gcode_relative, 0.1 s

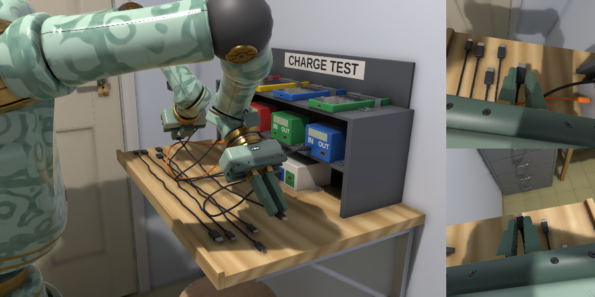R 466 -331 64, 3 -77 -64, -100 -4 -1, 11. L 482 177 65, 9 75 -65, 99 -12 1, 15. Base. Camera 101 -855 372, 43 85 -30, 89 -45 -1

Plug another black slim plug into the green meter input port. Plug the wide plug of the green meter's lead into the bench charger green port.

T1 G91 G1 X-13.8 Y2.9 Z17.8 A0.0 B-0.1 C3.7 S0.1
T2 G91 G1 X-17.9 Y-3.2 Z18.5 A0.1 B0.4 C-3.6 S0.0
